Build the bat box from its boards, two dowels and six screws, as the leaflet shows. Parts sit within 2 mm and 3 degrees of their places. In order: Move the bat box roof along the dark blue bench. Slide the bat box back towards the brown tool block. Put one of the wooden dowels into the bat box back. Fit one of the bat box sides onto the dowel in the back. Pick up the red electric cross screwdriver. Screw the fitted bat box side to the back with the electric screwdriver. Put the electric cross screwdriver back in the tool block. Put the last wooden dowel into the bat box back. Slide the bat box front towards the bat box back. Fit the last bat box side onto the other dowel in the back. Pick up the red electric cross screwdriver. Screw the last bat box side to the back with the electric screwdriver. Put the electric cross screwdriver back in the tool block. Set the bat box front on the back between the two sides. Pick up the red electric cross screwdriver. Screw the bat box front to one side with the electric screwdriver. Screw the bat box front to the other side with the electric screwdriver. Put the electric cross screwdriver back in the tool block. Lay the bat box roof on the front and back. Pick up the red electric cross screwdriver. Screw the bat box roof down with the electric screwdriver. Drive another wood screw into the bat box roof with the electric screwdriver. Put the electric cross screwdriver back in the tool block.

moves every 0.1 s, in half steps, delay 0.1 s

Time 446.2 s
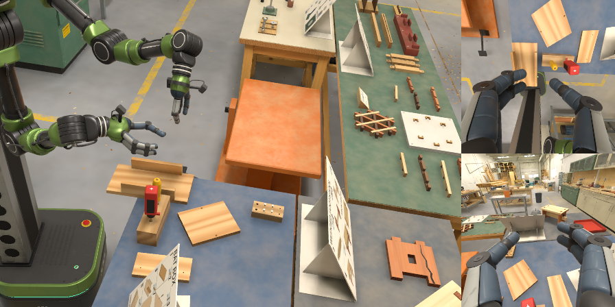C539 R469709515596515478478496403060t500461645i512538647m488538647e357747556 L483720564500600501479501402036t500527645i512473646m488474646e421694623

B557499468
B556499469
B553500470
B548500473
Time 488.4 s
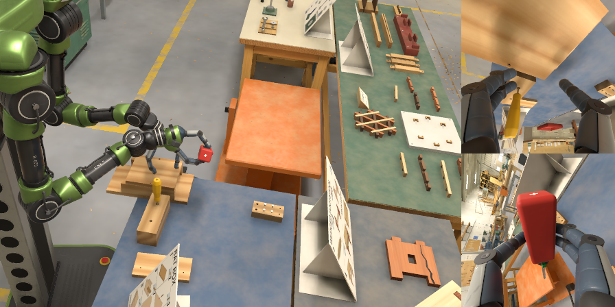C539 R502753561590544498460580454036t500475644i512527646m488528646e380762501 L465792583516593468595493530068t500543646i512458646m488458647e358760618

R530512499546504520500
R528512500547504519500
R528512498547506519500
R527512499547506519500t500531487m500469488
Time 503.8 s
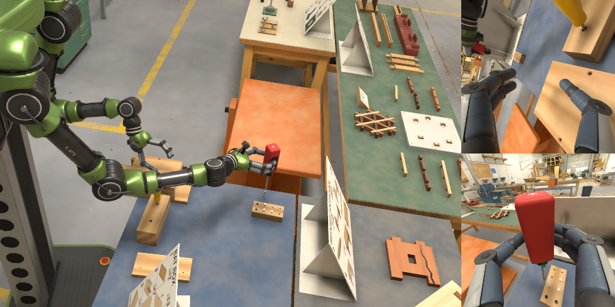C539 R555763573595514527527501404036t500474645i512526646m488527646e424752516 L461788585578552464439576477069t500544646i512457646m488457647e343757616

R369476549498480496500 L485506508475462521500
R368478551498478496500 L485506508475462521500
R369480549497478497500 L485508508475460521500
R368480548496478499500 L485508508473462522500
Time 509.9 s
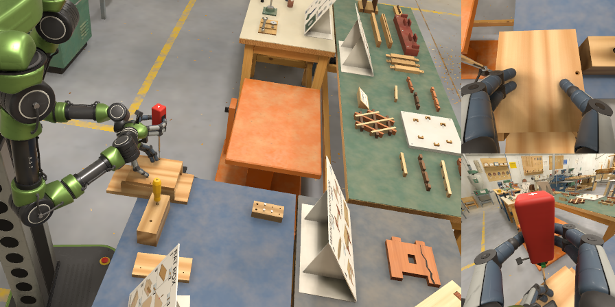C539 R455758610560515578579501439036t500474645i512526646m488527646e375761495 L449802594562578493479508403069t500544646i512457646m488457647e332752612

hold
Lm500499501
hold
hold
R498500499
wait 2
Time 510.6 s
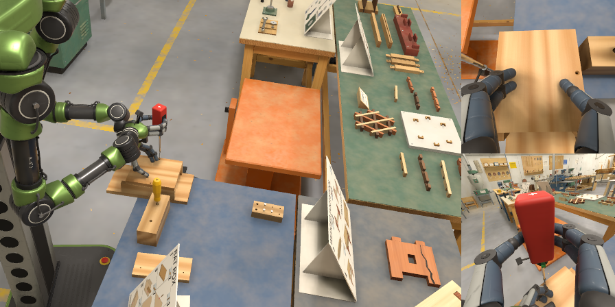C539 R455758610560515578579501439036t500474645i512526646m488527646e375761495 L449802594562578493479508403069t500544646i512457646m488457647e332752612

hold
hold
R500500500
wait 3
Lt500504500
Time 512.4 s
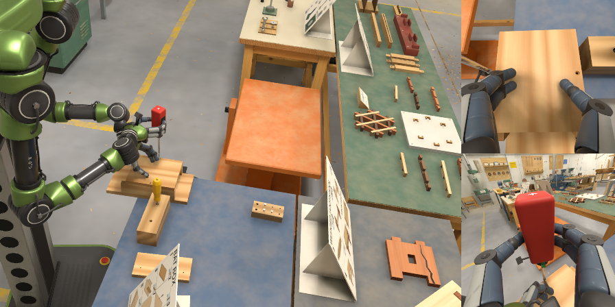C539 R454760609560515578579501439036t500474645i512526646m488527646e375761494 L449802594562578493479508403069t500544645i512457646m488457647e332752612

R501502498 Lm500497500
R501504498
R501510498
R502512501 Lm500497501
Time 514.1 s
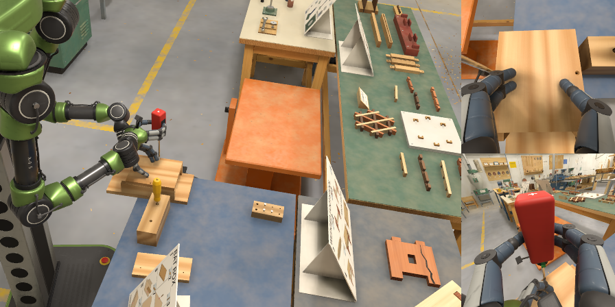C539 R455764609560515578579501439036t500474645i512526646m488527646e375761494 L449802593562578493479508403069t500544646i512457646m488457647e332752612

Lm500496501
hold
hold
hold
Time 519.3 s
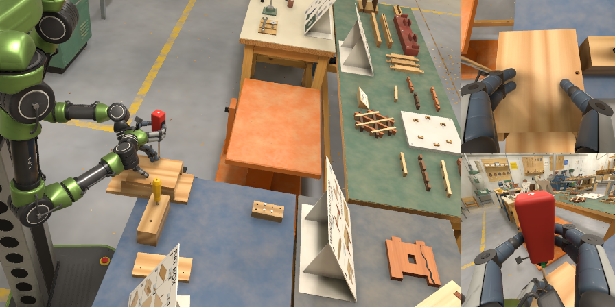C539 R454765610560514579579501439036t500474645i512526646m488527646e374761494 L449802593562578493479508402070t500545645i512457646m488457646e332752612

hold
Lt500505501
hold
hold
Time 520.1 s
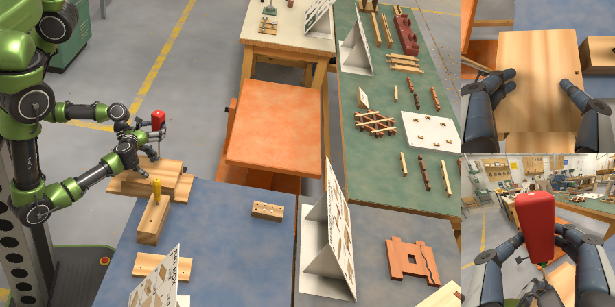C539 R454765610560514579579501439036t500474645i512526646m488527646e374761494 L448802593562578493479508403070t500544646i512457646m488457647e332752612

L500508500
L500506500
L500504500t500505500m500497500
Lt500503500i500501501
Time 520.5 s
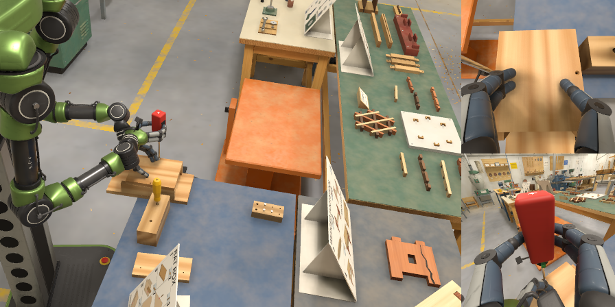C539 R455765610560514579580501439036t500474645i512526646m488527646e375761494 L448802593562578493479507402072t500545646i512457646m488455647e332752612

R498514499 Lt500495499i500505500m500505499
L498504499t500487498i500510499m500511499
R498514499 Lt500480497i500514498m500516498
Lt500488498i500507499m500511499
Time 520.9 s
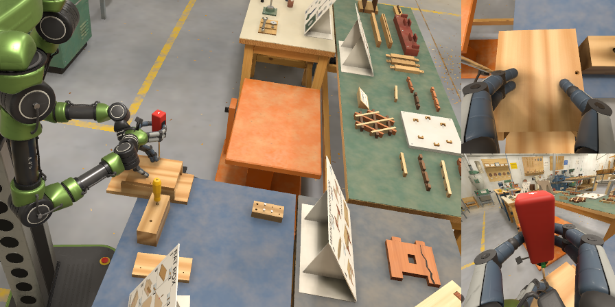C539 R455765610560514579580501439036t500474645i512526646m488527646e374761494 L448802593562578493479508403058t500537645i512464646m488459646e332752612

R500514500 Lt500511501i500491501m500496501
Lt500515502m500490501
R501516498 Li500490501m500489501
Lt500505500m500491500
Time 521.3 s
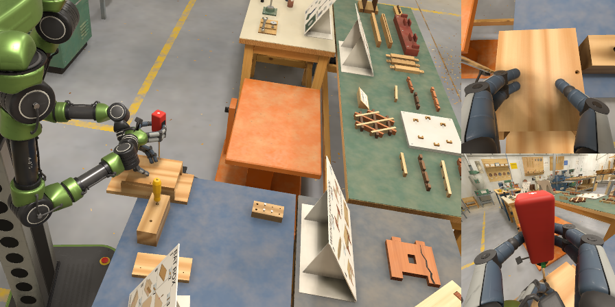C539 R455766610560514579580501439036t500474645i512526646m488527646e375761494 L448802593562578494479508403064t500540645i512460647m488459647e332752612

Lt500504500m500498500
R500516500 Lt500505500m500502500
hold
hold
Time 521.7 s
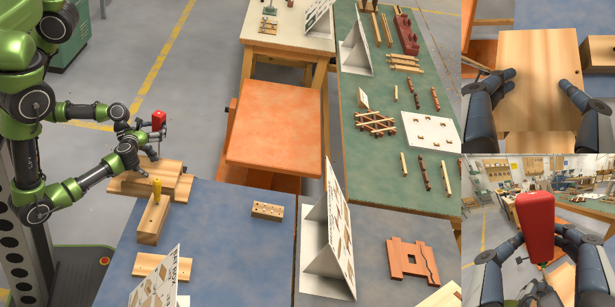C539 R455766610560514579580501439036t500474645i512526646m488527646e375761494 L448802593562578493479508403069t500543645i512457647m488455647e332752612

R498516499 Lt500504501
hold
R498516499
hold
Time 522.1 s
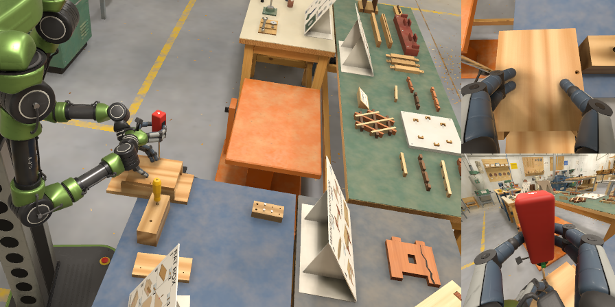C539 R455766610560514579580501439036t500474645i512526646m488527646e375761494 L448802593562578493479508403070t500545646i512457647m488456647e332752612

R501518498
Lt500502500
hold
hold
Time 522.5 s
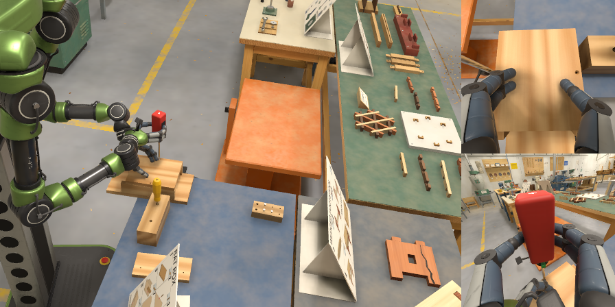C539 R455766610560514579580501440036t500474645i512526646m488527646e375761494 L448802593562578493479508403071t500545646i512457647m488457647e332752612

hold
R500518500
Lt500502499
hold
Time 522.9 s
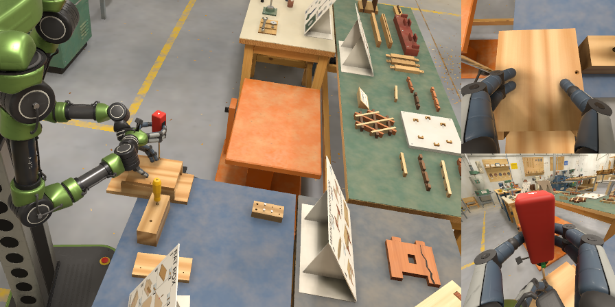C539 R455766610560514579580501440036t500474645i512526646m488527646e375761494 L448802593562578493479508403070t500545646i512457647m488457647e332752612

R498518499
Lt500501500
R498518499
hold
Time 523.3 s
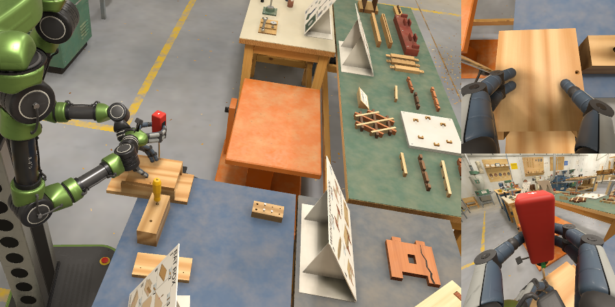C539 R455766610560514579580501440036t500474645i512526646m488527646e375761494 L448802593562578493479508403071t500545645i512457647m488457647e332752612

R501518498 Lt500500501m500501500
R501520498
hold
hold
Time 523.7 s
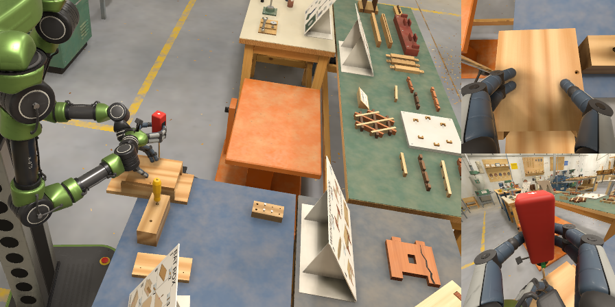C539 R455767610560513579580501440036t500474645i512526646m488527646e375761494 L448802593562578493479508403070t500545646i512457647m488457647e332752612

R500520500497502503500t500535483i500473491m500473491
hold
hold
hold
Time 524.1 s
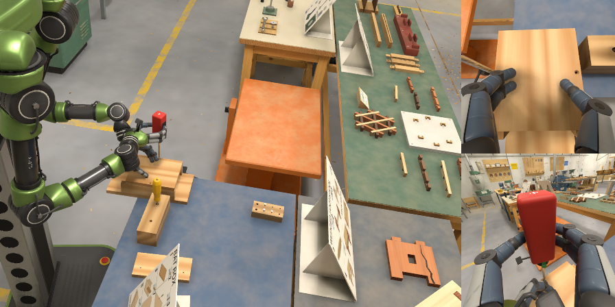C539 R455767610560514579580501440036t500476644i512528647m488529647e375761495 L448802593562578493479508403070t500544646i512457647m488457647e332752612

Lt500500499
hold
hold
Lt500499500
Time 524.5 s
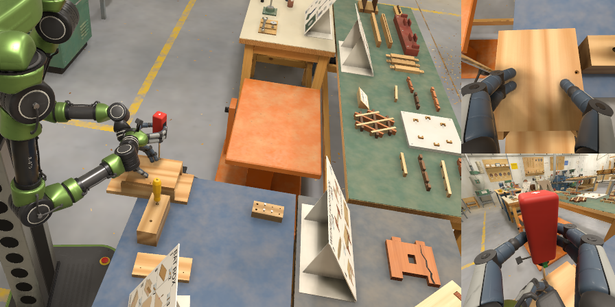C539 R455767610560514579580501440036t500476644i512529647m488530647e375761495 L448802593562578493479508403070t500545645i512457647m488457647e332752612

Lt500499501
hold
Lm500499500
Rt500531485i500470489m500469489
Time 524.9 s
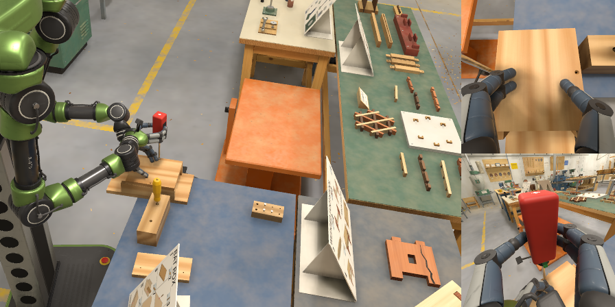C539 R455767610560514579580501440036t500476643i512529647m488530647e375761495 L448802593562578493479508403070t500544645i512457647m488457647e332752612

hold
hold
hold
hold
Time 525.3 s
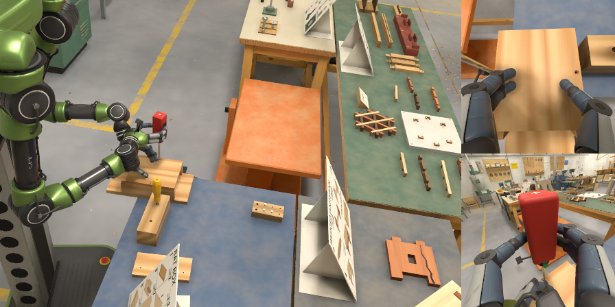C539 R455767610559514579580501440036t500476643i512529647m488530647e375761495 L448802593562578493479508403070t500544646i512457647m488457647e332752612

hold
hold
hold
hold
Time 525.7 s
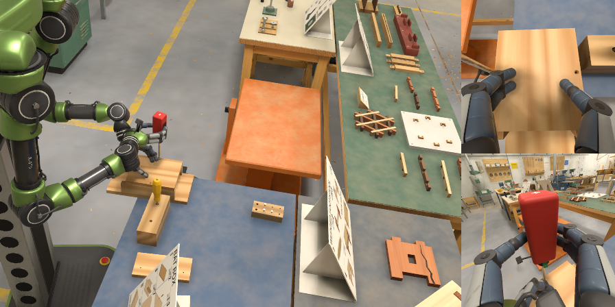C539 R455767610559514579580501440036t500476643i512529647m488530647e375761495 L448802593562578493479508403070t500544646i512457647m488457647e332752612

hold
hold
hold
hold
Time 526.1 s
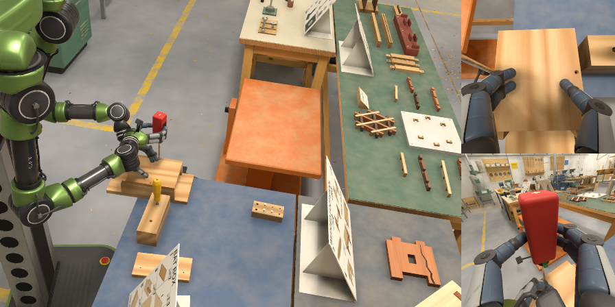C539 R455767610559514579580501440036t500476643i512529647m488530647e375761495 L448802593562578493479508403070t500544646i512457647m488457647e332752612

hold
hold
hold
hold
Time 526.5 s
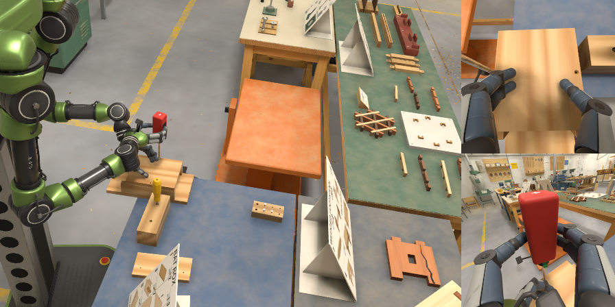C539 R455767610559514579580501440036t500476643i512529647m488530647e375761495 L448802593562578493479508403070t500544646i512457647m488457647e332752612

hold
hold
hold
hold
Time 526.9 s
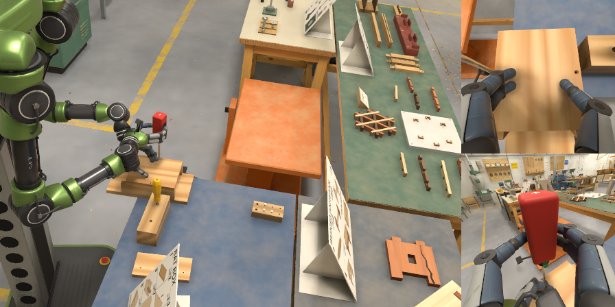C539 R455767610559514579580501440036t500476643i512529647m488530647e375761495 L448802593562578493479508403070t500544646i512457647m488457647e332752612

hold
hold
hold
hold
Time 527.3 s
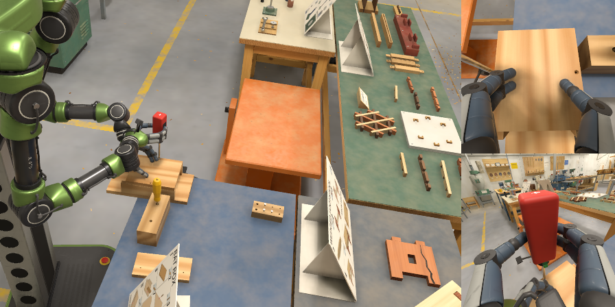C539 R455767610559514579580501440036t500476643i512529647m488530647e375761495 L448802593562578493479508403070t500544646i512457647m488457647e332752612

hold
hold
hold
hold
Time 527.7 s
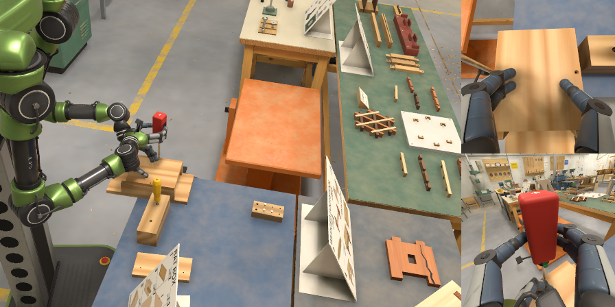C539 R455767610559514579580501440036t500476643i512529647m488530647e375761495 L448802593562578493479508403070t500544646i512457647m488457647e332752612

hold
hold
L502506501
L502508501
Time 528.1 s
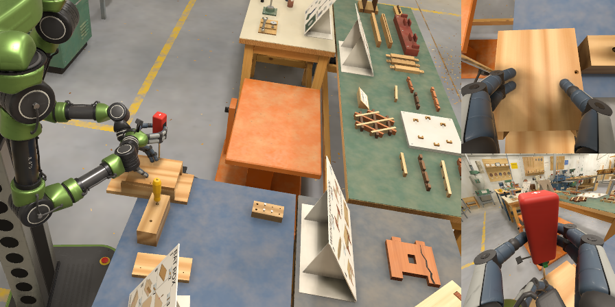C539 R455767610559514579580501440036t500476643i512529647m488530647e375761495 L448802593562578493479508403070t500544646i512457647m488457647e332752612

L502512501t500500499
L502514501m500501500
L502516501
L500518503
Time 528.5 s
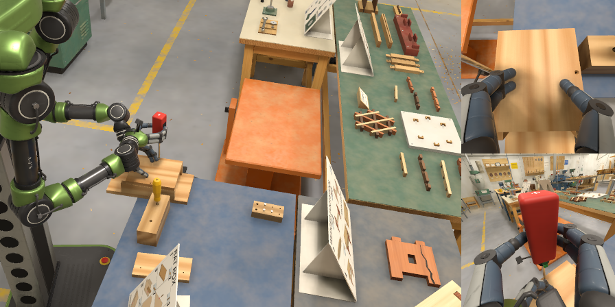C539 R455767610559514579580501440036t500476643i512529647m488530647e375761495 L448802593562578493479508403070t500544645i512457647m488456646e332752612

R501516498 Lt500500501
Lm500501501
hold
Lt500500501
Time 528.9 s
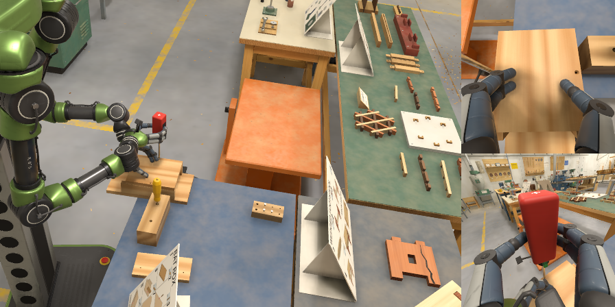C539 R454767610559514579580501440036t500476643i512529647m488530647e375761494 L448802593562578493479508403070t500544645i512457647m488457646e332752612

R502518501 Lm500501501
Lt500500501
L502518501
hold
R503520500 Lt500500501
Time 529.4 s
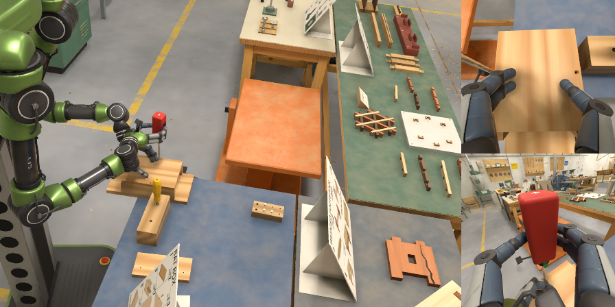C539 R454767610560513579580501440036t500476643i512529647m488530647e375761494 L448802593562578493479508403070t500544645i512457647m488457646e332752612

Lm500502501
hold
Lt500500501
R501520498 Lm500502501
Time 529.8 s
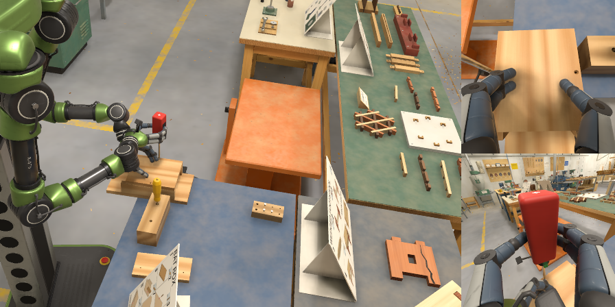C539 R454768610560513579580501440036t500476643i512529647m488530647e375761495 L448802593562578493479508403070t500544646i512457647m488456647e332752612

hold
hold
R503520500
hold
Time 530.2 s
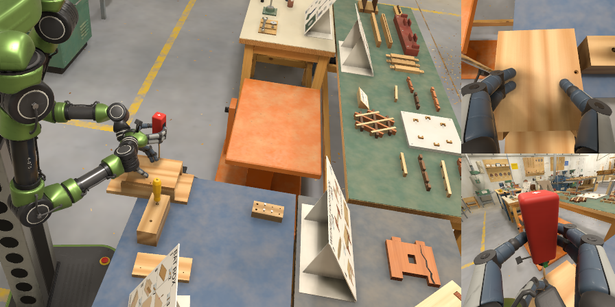C539 R454768610559513579580501440036t500477643i512529647m488530647e375761494 L448802593562578493479508403070t500544646i512457647m488456647e332752612

Lm500503501
hold
hold
hold
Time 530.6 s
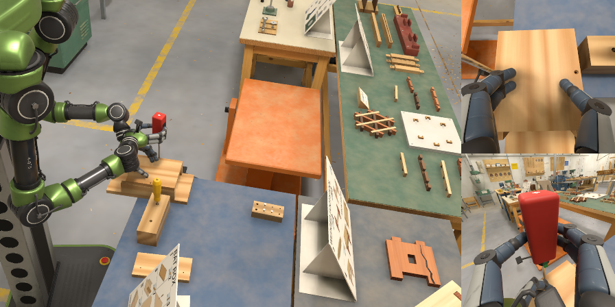C539 R454768610559513579580501440036t500477643i512529647m488530647e375761495 L448802593562578493479508403070t500544646i512457647m488457647e332752612

Lt500501500
Lm500503500
hold
hold
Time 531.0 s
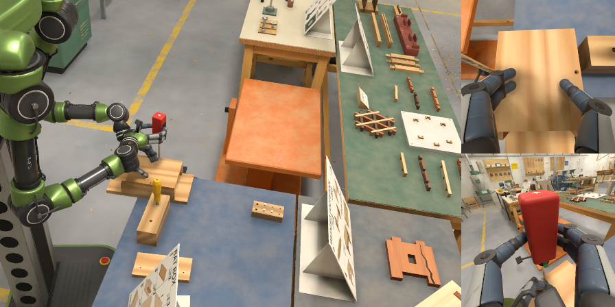C539 R454768610559513579580501440036t500477643i512529647m488530647e375761495 L448802593562578493479508403070t500544646i512457647m488457647e332752612

hold
hold
hold
hold
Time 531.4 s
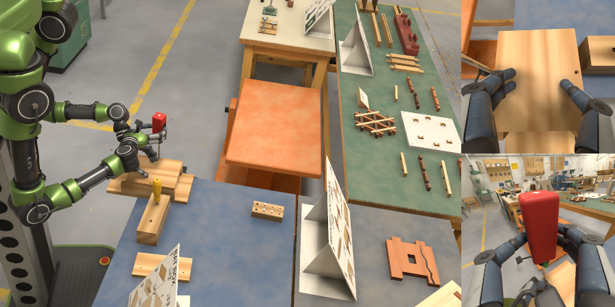C539 R454768610559514579580501440036t500477643i512529647m488530647e375761495 L448802593562578493479508403070t500544645i512457647m488457647e332752612

hold
hold
hold
hold
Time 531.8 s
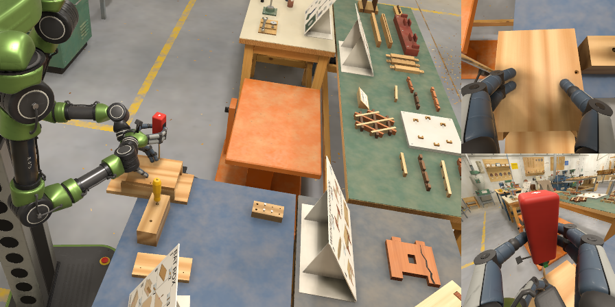C539 R454768610559514579580501440036t500477643i512529647m488530647e375761495 L448802593562578493479508403070t500544645i512457647m488457647e332752612

hold
hold
Lt500500501
hold
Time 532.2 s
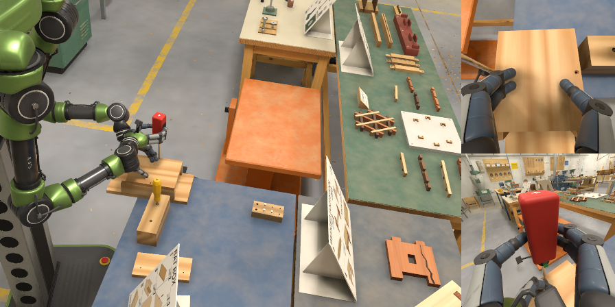C539 R454768610559514579580501440036t500477643i512529647m488530647e375761495 L448802593562578493479508403070t500544645i512457647m488457647e332752612

hold
hold
hold
hold
